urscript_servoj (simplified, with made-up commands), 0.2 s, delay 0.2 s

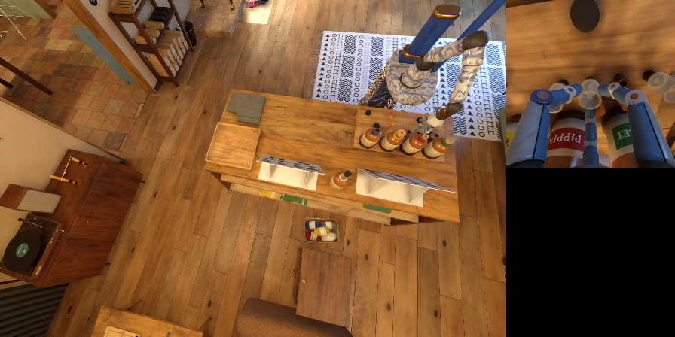R joints -11 24 4 117 -3 38 -37, 466 102 892, 0 0 -100, 59 81 0, 28, tips 0 -23 146, 18 11 146, -19 11 146. Torso joints 524. Base. Camera 1425 -759 2244, -29 -18 -94, -24 96 -11
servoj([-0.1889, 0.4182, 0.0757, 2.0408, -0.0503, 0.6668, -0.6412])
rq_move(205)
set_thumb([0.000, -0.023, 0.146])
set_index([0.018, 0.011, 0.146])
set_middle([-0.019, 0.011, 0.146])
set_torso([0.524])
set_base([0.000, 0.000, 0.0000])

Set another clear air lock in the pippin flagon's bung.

servoj([-0.1832, 0.3547, 0.0826, 2.0178, -0.0423, 0.7543, -0.6429])
rq_move(232)
set_thumb([0.000, -0.013, 0.142])
set_index([0.004, 0.004, 0.140])
set_middle([-0.006, 0.003, 0.140])
